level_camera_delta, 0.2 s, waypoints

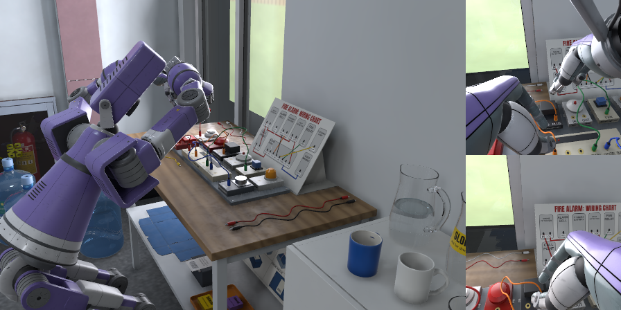R -116 477 1838, -2 87 50, 100 0 3, 6, tips 15 31 124, 15 62 125, 7 43 74, -10 40 66. L -223 479 1827, 30 86 -41, -81 0 -59, 6, tips 15 -32 124, 15 -62 125, 6 -43 74, -10 -40 66. Base. Camera 1552, 0 36 93, 100 -1 0

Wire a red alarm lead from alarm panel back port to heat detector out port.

R500500500499500500501t500499500i500501500m500500500r500501500 L500501500500500499501t500500500i500499500m500500500r500500500 B500494450
